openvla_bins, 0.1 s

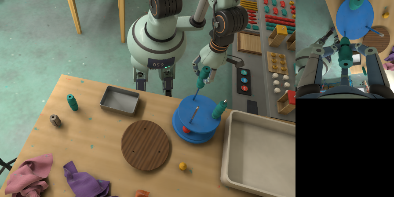R 218 -90 839, -6 52 85, -83 44 -33, 26, tips 0 -20 146, 18 11 146, -19 11 146. Base. Camera 962, 6 -52 -85

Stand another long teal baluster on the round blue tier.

127 134 138 128 128 128 21 128 128 128 128 128 128 128 128 128 128 128 128
